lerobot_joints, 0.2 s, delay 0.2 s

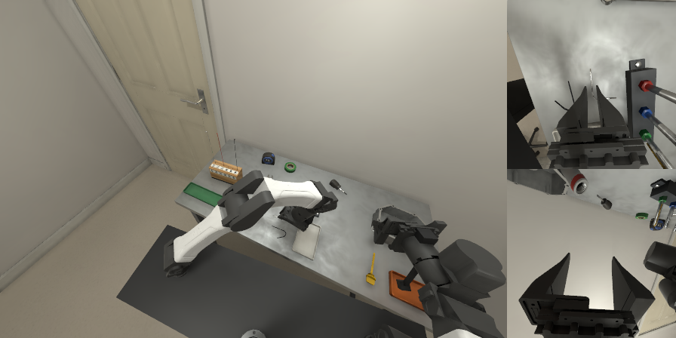R joints -6 -47 156 -2 74 -9, 356 -292 202, 94 17 -29, -20 98 -8, 75. L joints 52 50 69 70 102 -47, 362 25 36, 7 24 -97, 99 -16 3, 17. Camera 27 26 703, 61 22 -76, 34 -94 0
{"right_j1.pos": -5.9, "right_j2.pos": -47.1, "right_j3.pos": 156.4, "right_j4.pos": -1.9, "right_j5.pos": 74.5, "right_j6.pos": -9.3, "right_grip.pos": 100, "left_j1.pos": 51.6, "left_j2.pos": 50.3, "left_j3.pos": 68.6, "left_j4.pos": 69.6, "left_j5.pos": 101.8, "left_j6.pos": -46.7, "left_grip.pos": 22}

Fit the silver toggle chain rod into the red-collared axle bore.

{"right_j1.pos": -5.9, "right_j2.pos": -47.1, "right_j3.pos": 156.4, "right_j4.pos": -1.9, "right_j5.pos": 74.5, "right_j6.pos": -9.3, "right_grip.pos": 100, "left_j1.pos": 50.6, "left_j2.pos": 52.8, "left_j3.pos": 69.6, "left_j4.pos": 67.9, "left_j5.pos": 101.4, "left_j6.pos": -47.8, "left_grip.pos": 22}
